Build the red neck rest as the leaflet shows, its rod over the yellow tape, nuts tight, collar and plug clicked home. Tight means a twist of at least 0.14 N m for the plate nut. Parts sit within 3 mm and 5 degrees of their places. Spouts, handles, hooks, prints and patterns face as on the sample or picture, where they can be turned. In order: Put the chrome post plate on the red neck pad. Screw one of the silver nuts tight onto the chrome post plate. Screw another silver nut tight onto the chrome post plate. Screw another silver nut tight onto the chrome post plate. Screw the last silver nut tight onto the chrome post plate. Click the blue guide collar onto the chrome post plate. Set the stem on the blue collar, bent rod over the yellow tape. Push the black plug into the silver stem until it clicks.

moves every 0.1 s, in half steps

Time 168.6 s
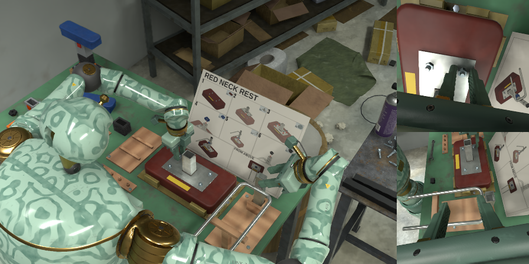C546 R540760457438567541554499584046e545747373 L476811521500600500562500579021e410726529

L498500498500474500500
hold
L500498500500500500500
L500498500500500500479
hold
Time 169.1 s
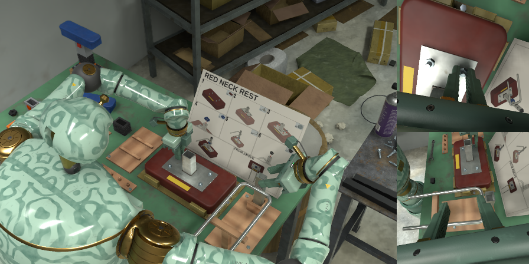C546 R540760457438567541554499584046e545747373 L476811521500600500556500583012e410726529

hold
hold
L498500500500526500500
L498500500500570500500
L498500500502602500500
L498500500502612500500
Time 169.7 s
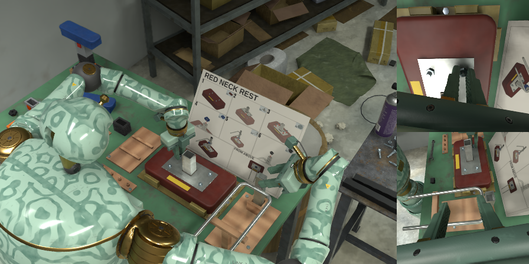C546 R540760457438567541554499584046e545747373 L476811521500600500585500552012e410726529

L500500500502614500500
L500500500502616500500
L500500500502616500500
L500500500502616498500
L500500500502616498500
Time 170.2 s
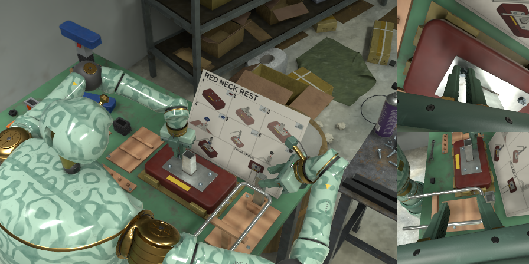C546 R540760457438567541554499584046e545747373 L476811521500600500588500453012e411724528

L500498500502616498500
L500498500502616500500
L500498500502616500500
L500498500502616500500
L500498500502616500500
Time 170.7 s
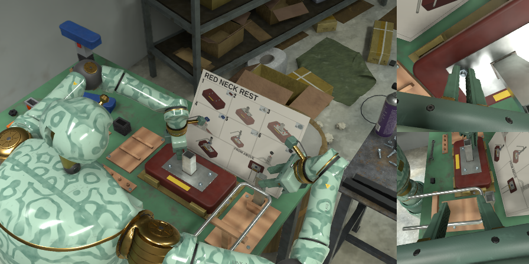C546 R540760457438567541554499584046e545747373 L476811521500600500514500401012e411723528

L500498500502616498500
L500498498502614498500
L500498498502614500500
L500498498502616500500
L500498498502616500500
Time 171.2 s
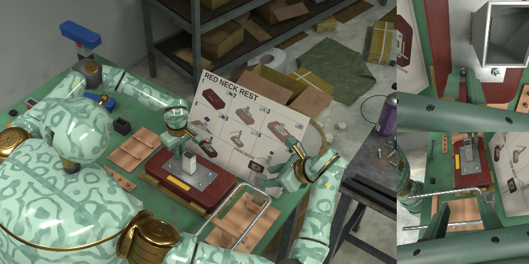C546 R540760457438567541554499584046e545747373 L476811521500600500415500447012e412722527

L500498498502616500500
L500498498500616500500
L500498498500616500500
L500498498502616500500
L498498498502616500500
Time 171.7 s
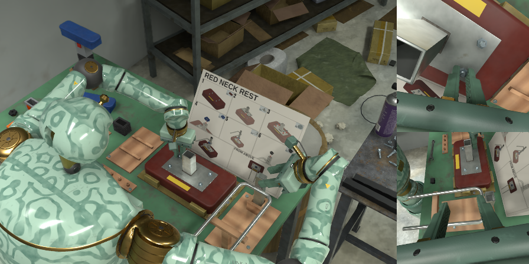C546 R540760457438567541554499584046e545747373 L476811521500600500411500546012e412721527

L498498498502604500500
L498498498500584500500
L498498498500556500500
L498498498500526500500
hold
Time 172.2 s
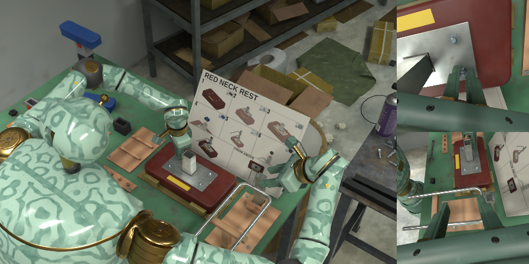C546 R540760457438567541554499584046e545747373 L476811521500600500457500590012e412721527

hold
L498498498500500500510
L498498498500500500509
hold
hold
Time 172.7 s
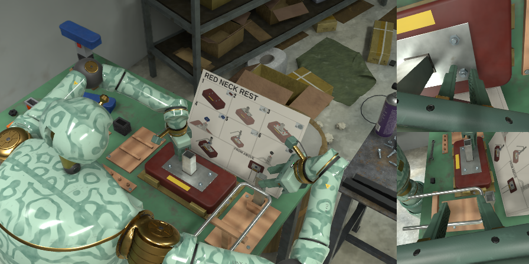C546 R540760457438567541554499584046e545747373 L476811521500600500457500590021e412721527

L500500502500492500500
L500498502500454500500e505494497
L500498500500410500500
L500498498500388500500
L498500498498386500500
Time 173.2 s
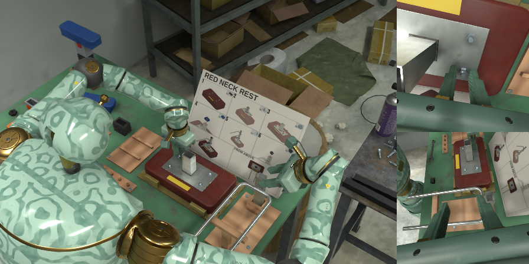C546 R540760457438567541554499584046e545747373 L476811521500600500417499556021e413720526

L498500500498384500500
L498500500500384500500
L500498500500384500500
L500498498500384498500
L498500500498384498500
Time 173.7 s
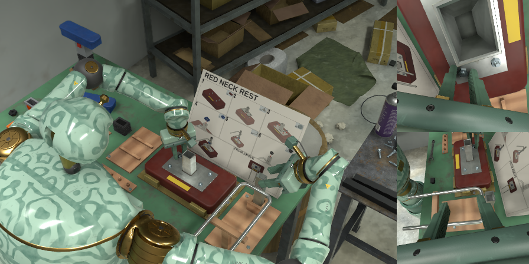C546 R540760457438567541554499584046e545747373 L476811521500600501410500457021e412721527

L498500500498386500500
L500498500498384500500
L500498500500384500500
L498500500500384500500
L498500500500384500500
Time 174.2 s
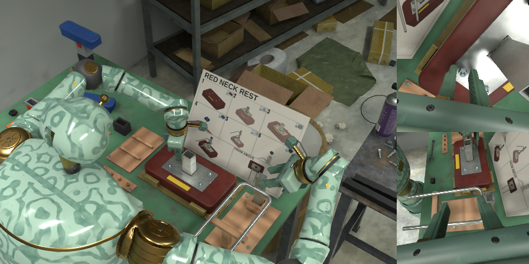C546 R540760457438567541554499584046e545747373 L476811521500600500492500400021e412723527

L498498500498384500500e500498500
L500498500498386500500
L500498500500386500500
L498500498500384500500
L500500498500384500500
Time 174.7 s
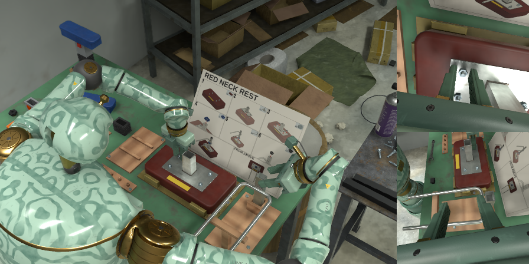C546 R540760457438567541554499584046e545747373 L476811521500600500582500442021e411723528

L500500500498384500500
L500498500498384500500
L498498500500384500500
L498498500500386500500
L498500500500388500500
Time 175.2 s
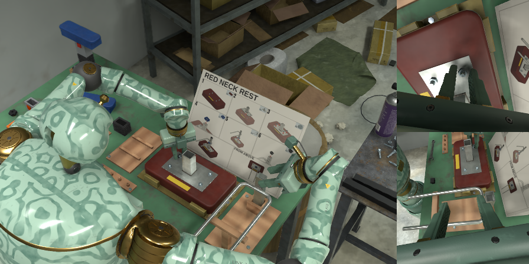C546 R540760457438567541554499584046e545747373 L476811521500600500591500542021e410725528

L500500500498404500500
L500498500500428500500
L498498500500460500500
L498500498
hold
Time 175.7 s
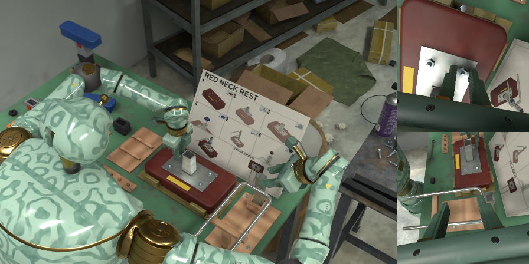C546 R540760457438567541554499584046e545747373 L476811521500600500556500583021e410726529

L500500500500500500479
hold
hold
hold
L500498500500508500500
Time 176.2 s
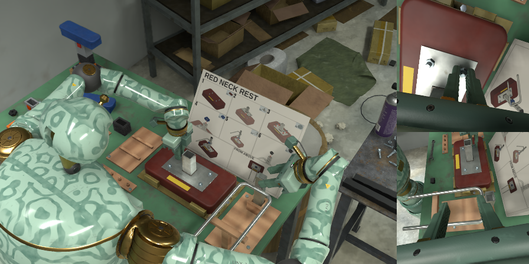C546 R540760457438567541554499584046e545747373 L476811521500600500556500583012e410727529

L500498500500548500500
L500498500500590500500
L498498500502610500500
L498498500502614498500
L500498500502616498500
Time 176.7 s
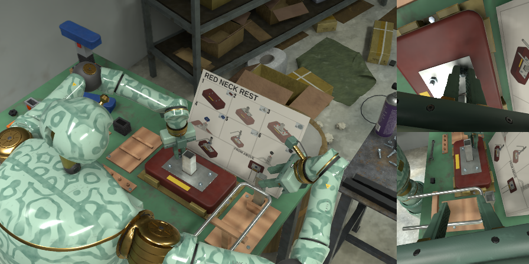C546 R540760457438567541554499584046e545747373 L476811521500600500597500523012e410725528

L500498500502616500500
L500498500502616500500
L500498500502616498500
L498498500502616498500e505486497
L498498500502616500500
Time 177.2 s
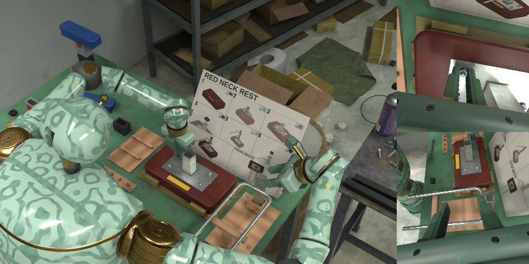C546 R540760457438567541554499584046e545747373 L476811521500600500569500428012e411723528

L498498500502616500500
L498498500502614500500
L498498500502614500500
L498498500502616500500
L500498500502616500500
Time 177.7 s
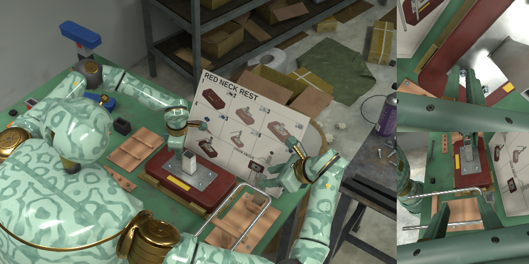C546 R540760457438567541554499584046e545747373 L476811521500600500472500404012e412722527

L500498500502616498500
L500498500502616498500
L500498500502616500500
L498498500502616500500
L498498500502616500500
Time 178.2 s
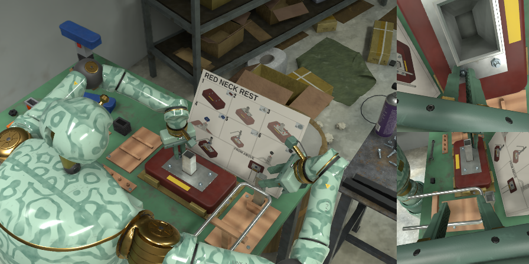C546 R540760457438567541554499584046e545747373 L476811521500600500403500476012e412721527

L500498500502614500500
L500498500502614500500
L500498500502616498500
L500498500502612498500
L500498500502594500500
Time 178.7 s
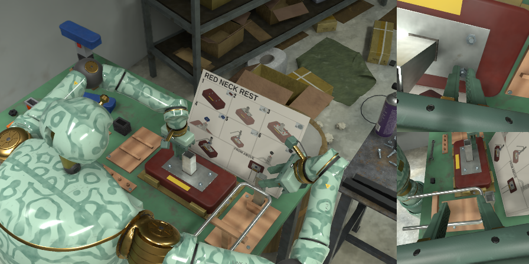C546 R540760457438567541554499584046e545747373 L476811521500600500429500571012e412721527

L500496498502572500500
L500496498500542500500
hold
hold
hold
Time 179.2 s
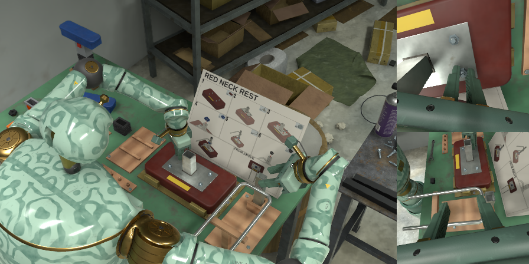C546 R540760457438567541554499584046e545747373 L476811521500600500457500590012e413721527

L498496498500500500510
L498496498500500500509
hold
L498500500
L500502502500474500500
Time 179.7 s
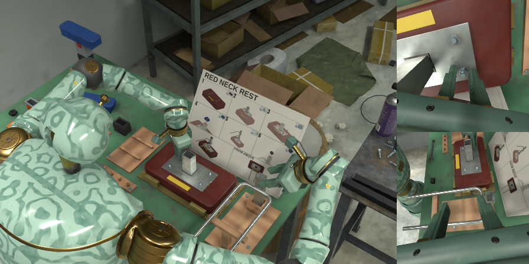C546 R540760457438567541554499584046e545747373 L476811521500600500456500590021e412720527

L500500500500430500500
L498500498500398500500
L498500500498386500500e498496500
L498500500498384500500
L500498500500384500500
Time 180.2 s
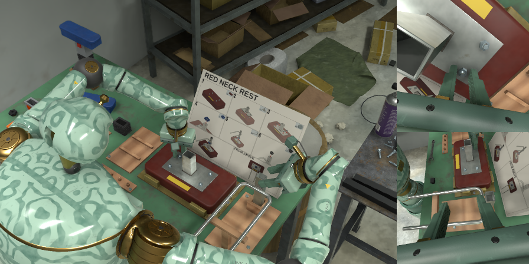C546 R540760457438567541554499584046e545747373 L476811521500600500402500518021e413720527

L500498498500384500500
L500498500498384500500
L498500500498384500500
L498500500500386500500
L498498500500386500500
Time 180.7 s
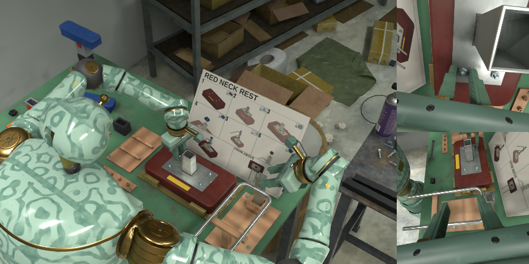C546 R540760457438567541554499584046e545747373 L476811521500600500435500424021e412721527

L500498500500384498500
L500498500498384498500
L500500500498384500500
L498500500500384500500
L498500498500384500500
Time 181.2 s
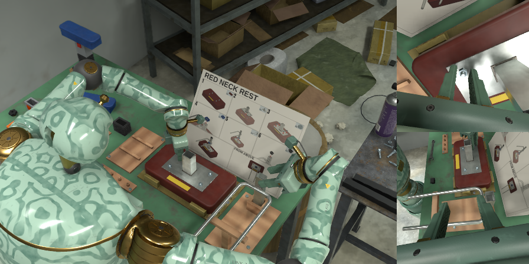C546 R540760457438567541554499584046e545747373 L476811521500600500523500403021e412723527

L498498498498384500500
L500498500498384500500
L500498502500386500500e500500500
L500500500500386500500
L498498498498384500500
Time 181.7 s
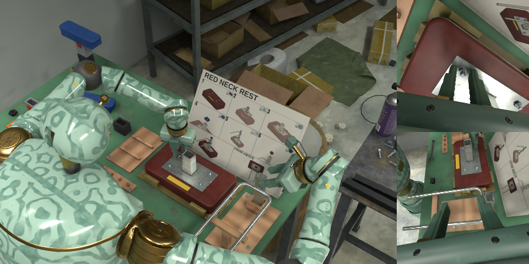C546 R540760457438567541554499584046e545747373 L476811521500600500598500480021e411724528

L498498500498384500500
L498500500500384500500
L500500500500384500500
L500500498498396500500
L500498500498416500500e500500500
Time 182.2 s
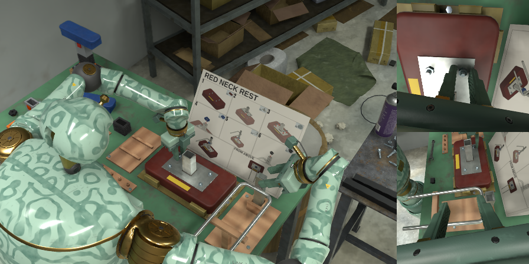C546 R540760457438567541554499584046e545747373 L476811521500600500570500571021e410726529

L498498500500444500500
L498498500500474500500
hold
hold
L500500500500500500479
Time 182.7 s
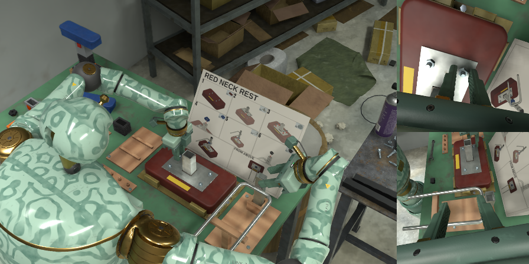C546 R540760457438567541554499584046e545747373 L476811521500600500556500583021e410726529

hold
hold
hold
L500498500500526500500
L500498498500570500500
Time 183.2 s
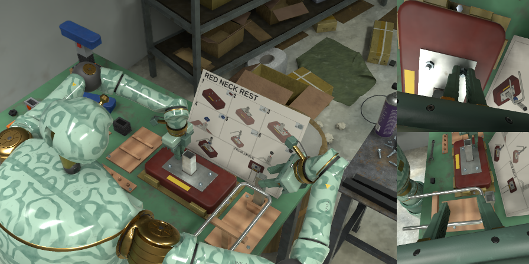C546 R540760457438567541554499584046e545747373 L476811521500600500561500579012e410726529

L500498498502600500500
L500498498502612500500
L498498498502614498500
L498498498502614498500
L498498498502614500500
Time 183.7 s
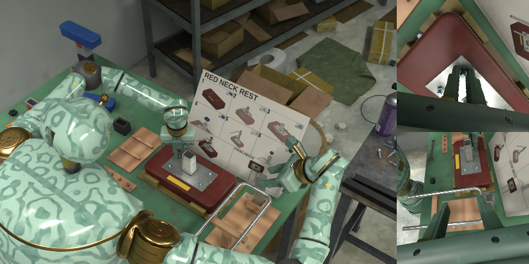C546 R540760457438567541554499584046e545747373 L476811521500600500599500484012e411724528

L498498498502614500500
L498498498502614500500
L498498498500614500500
L498498498500614500500
L498498498502614500500
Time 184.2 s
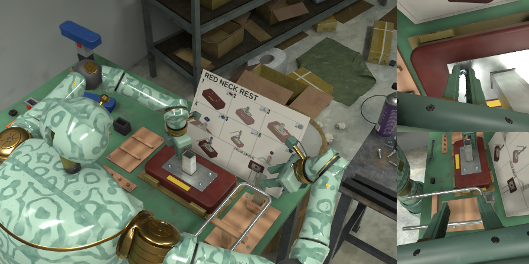C546 R540760457438567541554499584046e545747373 L476811521500600500537500407012e411723528

L498498500502614500500
L498498500502614500500
L498498500502614500500
L498498500502614500500
L498498500502614500500
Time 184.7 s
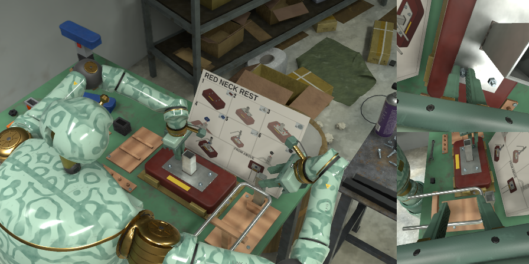C546 R540760457438567541554499584046e545747373 L476811521500600500439500421012e412722527

L498498500502614500500
L498498500502614500500
L500498500502614500500
L500498500502600498500
L500498500502574498500
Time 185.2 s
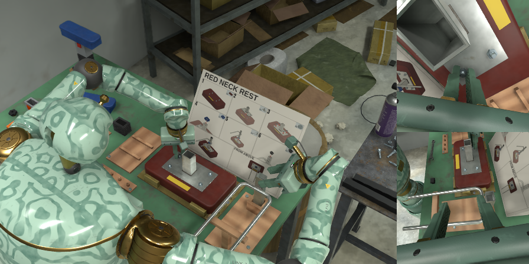C546 R540760457438567541554499584046e545747373 L476811521500600500400500503012e412722527

L500498500502546500500
hold
hold
hold
L498498500500504500512
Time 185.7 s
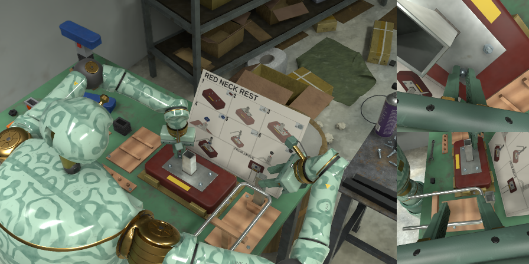C546 R540760457438567541554499584046e545747373 L476811521500600500401500516015e412721527

hold
hold
hold
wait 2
L500498498500456500500
L500498498500412500500e500496498
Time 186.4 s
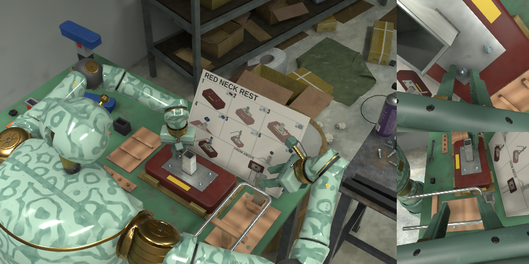C546 R540760457438567541554499584046e545747373 L476811521500600500400500506024e412721527

L500498500500392498500
L498498500500390498500
L498498500498390500500
L498496500498390500500
L500496500498390500500
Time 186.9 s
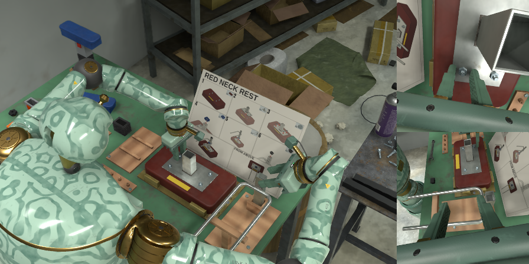C546 R540760457438567541554499584046e545747373 L476811521500600500440500420024e412721527

L498496498498390500500
L498496500500390500500
L498498500500390500500e500496500
L500498500500390500500
L500496500498390500500
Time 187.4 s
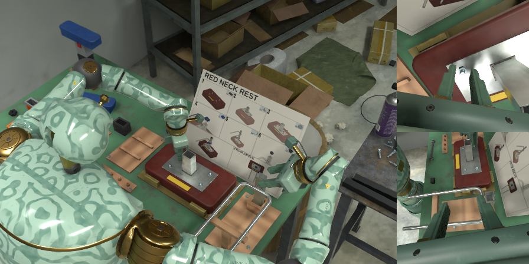C546 R540760457438567541554499584046e545747373 L476810521500600500534500406024e412722527

L500494500498390500500
L498496500500394500500
L500498500500416500500
L500496498500444500500
L498484500500472500500
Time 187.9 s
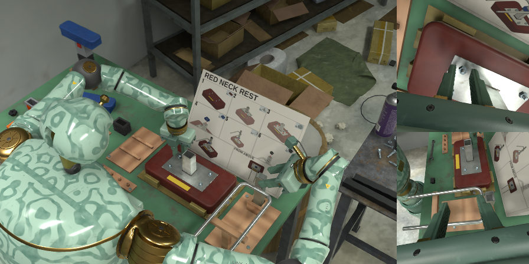C546 R540760457438567541554499584046e545747373 L476810521500600500591500459024e411722528

L498464500500490500500
L497442504502498500500
L494428513504498499511
L485438544511496498500
L473458575517492497512
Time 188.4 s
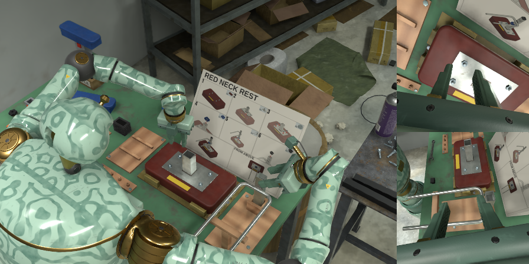C546 R540760457438567541554499584046e545747373 L474796525501600504594501465035e407714528

L466480596523490496500
L462490605525488496512
L462500607527488496500
L462506607529486497500
L462512605529486495500
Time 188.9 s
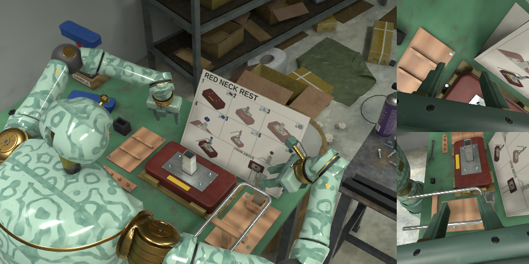C546 R540760457438567541554499584046e545747373 L465794552502597526597504476059e397711531

L462518605529486495500e473522514
L463528603527488494500e475542518
L465534602529486495500e477552516
L467538598531486495500e490548511
L472542593531486495500
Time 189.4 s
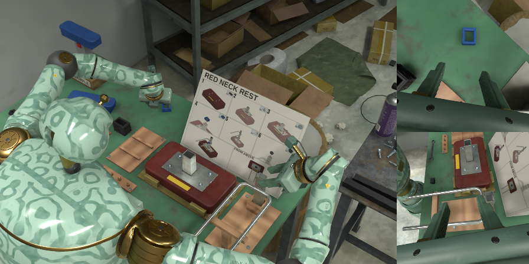C546 R540760457438567541554499584046e545747373 L455801578502587550599504489059e391720535

L489548577533486495500
L508552560534484493500
L528552539534484493500
L537548522529486495500
L533538510523490496500
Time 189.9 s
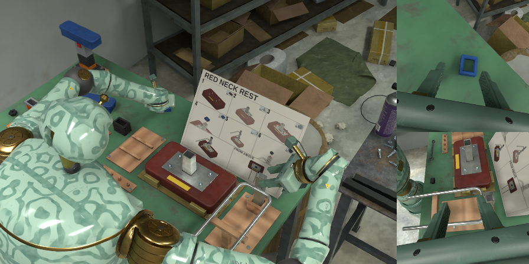C546 R540760457438567541554499584046e545747373 L457814593497570572600501503059e403735532

L522526504517494497500
L510512500
hold
L500500498500500500500
L500500498
